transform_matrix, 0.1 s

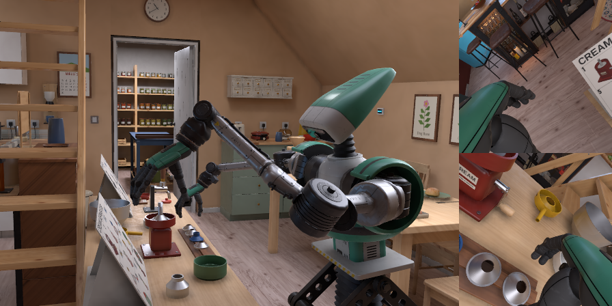R 374 -701 89, 1 -2 -100, 100 0 1, 69, tips 15 5 124, 24 89 126, 7 88 126, -10 41 66, -21 39 60. L 604 134 362, 0 0 -100, -100 0 0, 96, tips 15 12 123, 21 -106 124, 4 -106 125, -13 -107 122, -28 -104 102. Base. Camera 731 1149 598, -27 -95 -12, -96 27 2
right matrix: 0.001 1.000 0.005 0.374 1.000 -0.001 -0.018 -0.701 -0.018 0.005 -1.000 0.089; gripper: 0.069; thumb: 0.015 0.005 0.124; index: 0.024 0.089 0.126; middle: 0.007 0.088 0.126; ring: -0.010 0.041 0.066; little: -0.021 0.039 0.060
left matrix: 0.001 -1.000 -0.001 0.604 -1.000 -0.001 -0.001 0.134 0.001 0.001 -1.000 0.362; gripper: 0.096; thumb: 0.015 0.012 0.123; index: 0.021 -0.106 0.124; middle: 0.004 -0.106 0.125; ring: -0.013 -0.107 0.122; little: -0.028 -0.104 0.102
base: 0.000 0.000 0.000

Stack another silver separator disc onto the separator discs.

right matrix: 0.011 1.000 0.002 0.370 1.000 -0.011 -0.019 -0.706 -0.019 0.003 -1.000 0.084; ring: -0.010 0.040 0.065
left matrix: 0.001 -1.000 -0.001 0.604 -1.000 -0.001 -0.001 0.135 0.001 0.001 -1.000 0.362
